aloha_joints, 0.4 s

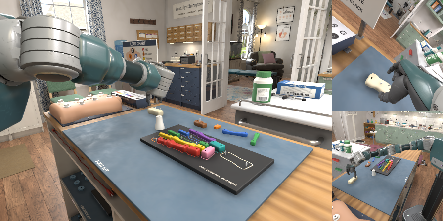R joints 67 35 -60 62 31 -82 70, 717 -320 81, -1 0 -100, 66 -75 0, 40, tips 15 9 124, 15 84 126, 6 44 74, -10 40 66, -21 40 59. Torso joints 723. Base. Camera -339 -373 362, 95 0 -30, -1 -100 -4
[1.171, 0.609, -1.047, 1.079, 0.539, -1.436, 1.230, 0.41, 0.015, 0.009, 0.124, 0.015, 0.084, 0.126, 0.006, 0.044, 0.074, -0.010, 0.040, 0.066, -0.021, 0.040, 0.059, 0.723, 0.000, 0.000, 0.000]

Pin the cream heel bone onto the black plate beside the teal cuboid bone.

[1.167, 0.608, -1.047, 1.079, 0.537, -1.431, 1.235, 0.41, 0.015, 0.009, 0.124, 0.015, 0.085, 0.126, 0.006, 0.044, 0.074, -0.010, 0.040, 0.066, -0.021, 0.040, 0.059, 0.723, 0.000, 0.000, 0.000]
